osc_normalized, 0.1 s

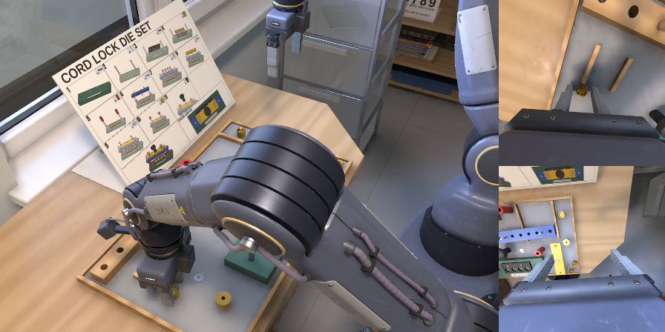R 522 -306 211, 0 0 -100, 0 -100 0, 110. L 487 210 31, 0 0 -100, 25 -97 0, 35. Base. Camera 147 561 740, 35 -65 -67, -88 -47 0

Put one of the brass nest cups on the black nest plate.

[0.000, 0.000, 0.000, 0.000, 0.000, 0.000, -1.00, -0.003, 0.003, 0.000, 0.000, 0.000, 0.000, 0.99, 0.000, 0.000, 0.000]
